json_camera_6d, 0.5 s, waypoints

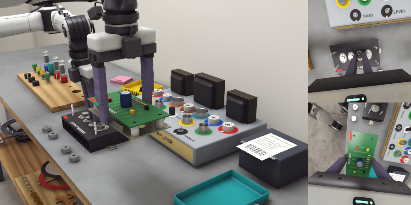R -57 18 742, 3 93 36, 82 -23 52, 92. L -168 41 1023, 12 90 41, 57 28 -78, 18. Camera 1288, -3 -93 -36
{"right": {"position": [-0.057, 0.018, 0.742], "rotation": [-0.568, -0.285, 0.772, 0.823, -0.230, 0.520], "gripper": 0.092}, "left": {"position": [-0.168, 0.041, 1.023], "rotation": [0.816, -0.324, 0.479, 0.566, 0.278, -0.777], "gripper": 0.018}}

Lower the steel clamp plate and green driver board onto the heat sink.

{"right": {"position": [-0.058, 0.016, 0.742], "rotation": [-0.568, -0.284, 0.772, 0.823, -0.230, 0.520], "gripper": 0.082}, "left": {"position": [-0.168, 0.047, 1.026], "rotation": [0.816, -0.324, 0.479, 0.566, 0.278, -0.776], "gripper": 0.033}}
